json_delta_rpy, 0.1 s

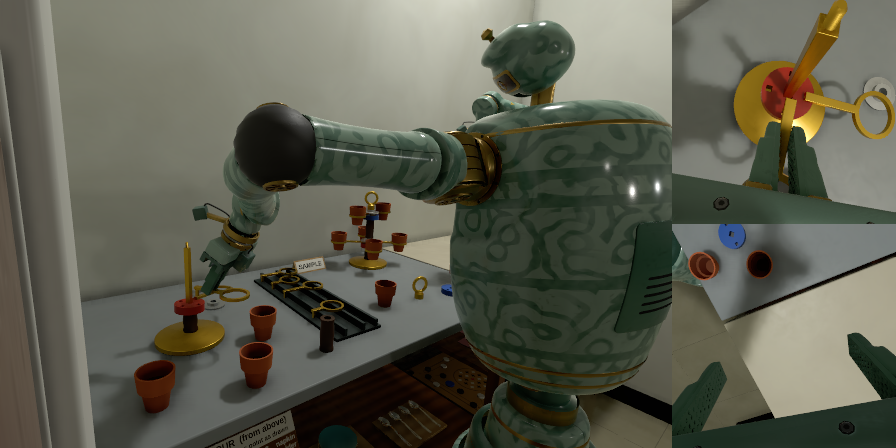R 453 -298 350, 1 0 -100, 100 0 1, 110. L 378 561 126, 38 34 -86, 69 -73 1, 9. Base. Camera -361 701 408, 85 -49 -20, -49 -87 4

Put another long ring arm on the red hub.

{"left": {"position": {"x": -0.3, "y": -0.4, "z": -2.6}, "grip": 0.00}}
